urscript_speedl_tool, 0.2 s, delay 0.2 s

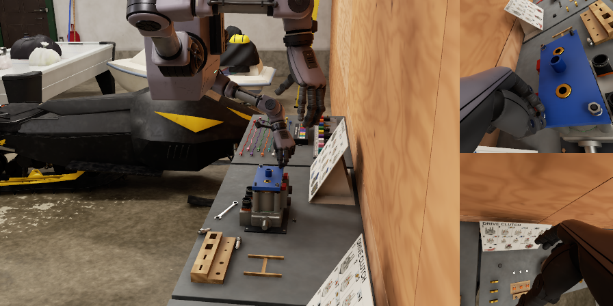R 145 301 1165, -35 89 30, 61 46 -65, 96, tips 15 -12 123, 26 105 124, 5 106 125, -16 106 122, -40 102 103. L 189 761 2002, 1 100 1, -27 -1 96, 4, tips 14 -37 124, 21 -58 127, 5 -53 125, -12 -42 56, -28 -39 51. Base. Camera 1753, -1 33 94, 100 2 0

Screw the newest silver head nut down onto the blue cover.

speedl(in_tool([0.000, 0.000, 0.000, 0.00, 0.00, 0.00]), a=5) # right
rq_move(0) # right
set_thumb([0.000, 0.000, 0.000]) # right
set_index([0.000, 0.000, 0.000]) # right
set_middle([0.000, 0.000, 0.000]) # right
set_ring([0.000, 0.000, 0.000]) # right
set_little([0.000, 0.000, 0.000]) # right
speedl(in_tool([-0.001, -0.002, -0.001, 0.02, -0.01, 0.46]), a=5) # left
rq_move(235) # left
set_thumb([0.001, 0.007, 0.001]) # left
set_index([0.000, -0.010, 0.001]) # left
set_middle([0.000, -0.006, 0.000]) # left
set_ring([0.000, 0.000, 0.000]) # left
set_little([0.000, 0.000, 0.000]) # left
set_base([0.000, 0.000, 0.00])
